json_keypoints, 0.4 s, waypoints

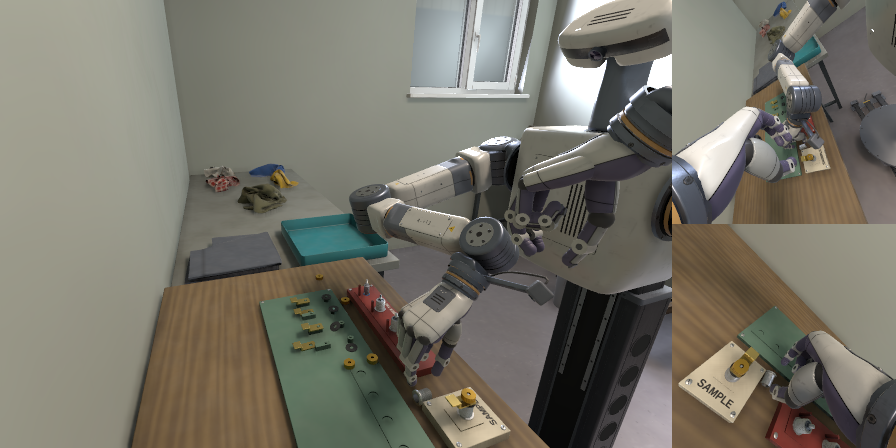R 465 90 55, 10 1 -99, 98 16 10, 21, tips 15 22 124, 15 72 126, 6 44 74, -10 41 66, -21 39 60. L 380 181 292, 0 0 -100, -23 97 0, 25, tips 15 -27 124, 24 -67 125, 6 -67 125, -10 -40 66, -21 -39 59. Base. Camera 740 439 457, -32 -88 -35, -94 34 0
{"right": {"points": [452.9, 88.1, 174.8, 444.8, 86.5, 53.3, 485.2, 93.2, 57.5], "thumb": [15.0, 21.6, 124.5], "index": [14.8, 71.7, 125.6], "middle": [6.3, 43.8, 74.3], "ring": [-10.3, 40.5, 66.0], "little": [-21.4, 39.1, 59.9]}, "left": {"points": [379.3, 180.7, 412.2, 374.6, 203.0, 292.3, 384.8, 159.2, 292.2], "thumb": [15.1, -26.7, 124.0], "index": [23.8, -66.6, 125.4], "middle": [6.3, -66.8, 125.1], "ring": [-9.5, -40.4, 65.8], "little": [-21.5, -39.2, 59.4]}, "base": [0.0, 0.0, 0.000]}

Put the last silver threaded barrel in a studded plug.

{"right": {"points": [452.7, 88.4, 135.4, 444.8, 86.6, 13.9, 486.0, 91.9, 18.3], "thumb": [15.1, 21.1, 124.6], "index": [14.7, 72.0, 125.7], "middle": [6.3, 44.0, 73.7], "ring": [-10.4, 40.6, 66.0], "little": [-21.2, 39.6, 59.6]}, "left": {"points": [379.4, 179.9, 412.5, 374.6, 202.3, 292.6, 384.9, 158.3, 292.5], "thumb": [15.2, -26.5, 124.0], "index": [24.2, -67.3, 125.3], "middle": [6.3, -67.3, 125.0], "ring": [-9.5, -40.5, 65.3], "little": [-21.3, -39.2, 59.4]}, "base": [0.0, -0.1, 0.000]}
